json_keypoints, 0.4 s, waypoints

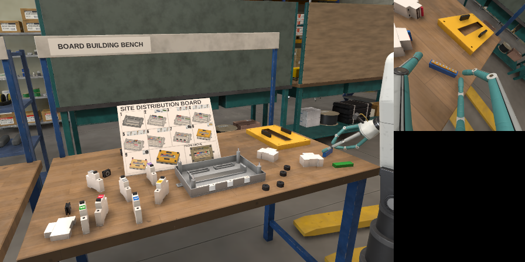R 402 -412 38, 76 6 -65, 8 -100 0, 78, tips 0 -107 195, 12 8 200, -10 11 201. Base. Camera -191 760 497, 79 -53 -30, -57 -82 -3
{"arm": {"points": [310.4, -419.1, 114.9, 397.9, -362.7, 37.7, 405.6, -460.3, 37.3], "thumb": [0.0, -107.3, 195.0], "index": [11.6, 8.4, 200.5], "middle": [-9.8, 10.6, 200.8]}, "base": [0.0, 0.0, 0.000]}

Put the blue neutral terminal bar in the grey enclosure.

{"arm": {"points": [331.6, -406.9, 181.9, 413.6, -357.4, 95.3, 392.4, -448.0, 75.7], "thumb": [0.0, -102.9, 197.3], "index": [12.6, 8.4, 199.5], "middle": [-11.8, 7.8, 200.3]}, "base": [0.0, 0.9, 0.000]}
